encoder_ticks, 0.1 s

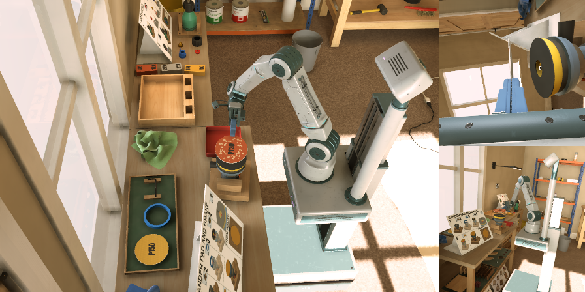R joints 32 28 -11 121 60 102 -65, 415 -64 236, 16 97 -16, -3 -16 -99, 0. Torso joints 480. Base. Camera 578 1077 1530, -6 -64 -77, -100 7 2
2415,2362,1924,3427,2726,3206,1304,0,480,0,0,2048

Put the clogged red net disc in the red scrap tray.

2402,2267,1900,3401,2713,3195,1429,0,480,0,0,2048
